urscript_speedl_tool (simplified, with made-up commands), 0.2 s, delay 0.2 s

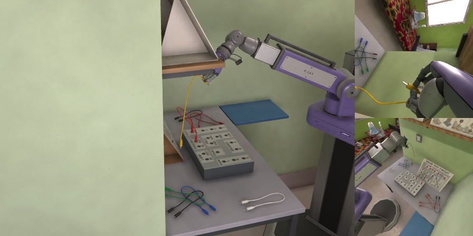R 103 653 1569, -70 71 7, -10 0 -99, 0, tips 18 37 104, 20 56 103, 7 33 70, -8 29 64, -17 31 56. Base. Camera 1928, 0 47 88, 100 0 0

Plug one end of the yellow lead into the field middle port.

speedl(in_tool([0.001, -0.002, -0.005, 0.00, 0.00, 0.00]), a=5)
rq_move(255)
set_thumb([0.000, 0.000, 0.000])
set_index([0.000, 0.000, 0.000])
set_middle([0.000, 0.000, 0.000])
set_ring([0.000, 0.000, 0.000])
set_little([0.000, 0.000, 0.000])
set_base([-0.205, 0.087, 0.00])
